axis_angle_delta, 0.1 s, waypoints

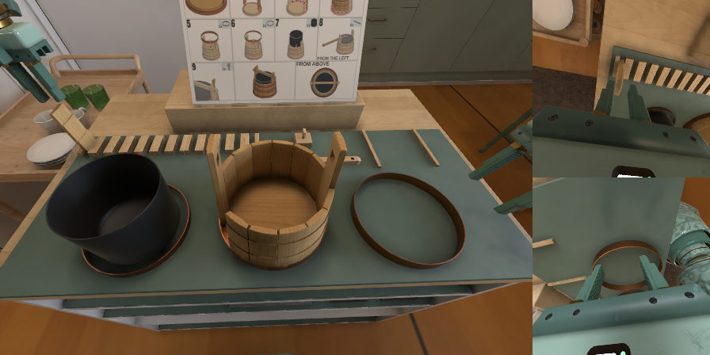R 408 -395 103, 0 33 -94, -100 0 0, 60. L 637 433 159, -2 -5 -100, 0 -100 5, 24. Base. Camera 203 -2 412, 62 -2 -78, -3 -100 0

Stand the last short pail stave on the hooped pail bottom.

right position: 0.0 0.0 0.0; rotation: 0.96 0.27 0.07 0.4
left position: 0.1 0.1 -0.2; rotation: 0.67 -0.72 -0.18 0.5
base: 0.0 0.0 0.0
